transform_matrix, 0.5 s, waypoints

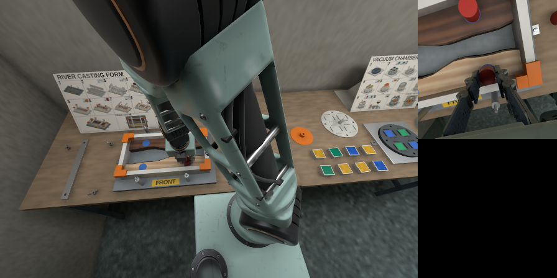R 280 201 930, 10 0 -99, 0 -100 0, 30. Base. Head -5 58. Camera -11 129 1552, 53 -5 -85, -9 -100 0
matrix: 0.995 -0.001 0.103 0.280 -0.001 -1.000 0.000 0.201 0.103 0.000 -0.995 0.930; gripper: 0.030
base: 0.000 0.000 0.000
head: -0.086 1.011

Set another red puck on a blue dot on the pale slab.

matrix: 0.995 -0.001 0.104 0.282 -0.001 -1.000 0.000 0.202 0.104 0.000 -0.995 0.928; gripper: 0.000
